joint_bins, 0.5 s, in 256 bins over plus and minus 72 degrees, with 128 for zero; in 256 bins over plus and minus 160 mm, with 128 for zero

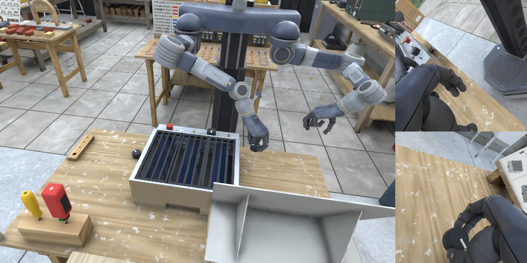R joints 0 99 -116 95 60 -39 64, 409 138 108, 0 0 -100, 62 79 0, 31, tips 16 23 124, 23 69 125, 5 69 125, -10 43 56, -22 41 51. L joints 85 83 -86 88 119 -103 -102, 335 377 172, 0 0 -100, 34 94 0, 52, tips 15 -13 124, 24 -81 125, 6 -80 125, -10 -40 66, -21 -39 60. Torso joints 576. Base. Camera 1216 -5 761, -79 -10 -61, -15 99 4

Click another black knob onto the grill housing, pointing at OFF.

142 134 138 127 183 139 45 43 127 128 127 128 128 128 129 129 128 128 128 128 128 128 128 128 128 128 128 128 128 128 139 128 128 128 128 128 128 128 128 128 128 128 128 128 128 128 128 128 128 128
